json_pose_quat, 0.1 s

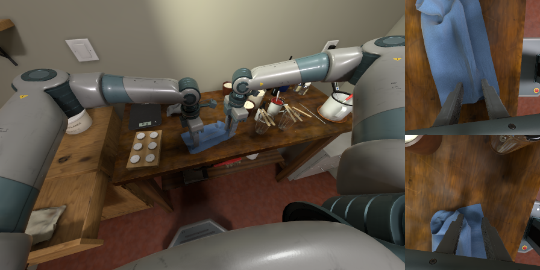R 526 -258 173, 0 3 -100, -100 -4 0, 38. L 508 -80 173, 0 -3 -100, -99 -15 1, 38. Base. Head -14 50. Camera 131 -21 677, 61 -16 -77, -25 -97 0
{"right": {"position": [0.526, -0.258, 0.173], "rotation": [0.012, -0.722, 0.691, 0.010], "gripper": 0.038}, "left": {"position": [0.508, -0.080, 0.173], "rotation": [0.012, 0.757, -0.654, 0.010], "gripper": 0.038}, "base": [0.000, 0.000, 0.000], "head": [-0.251, 0.878]}

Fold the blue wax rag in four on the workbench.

{"right": {"position": [0.530, -0.257, 0.199], "rotation": [0.011, -0.723, 0.691, 0.010]}, "left": {"position": [0.510, -0.080, 0.198], "rotation": [0.014, 0.756, -0.654, 0.010]}, "head": [-0.251, 0.877]}
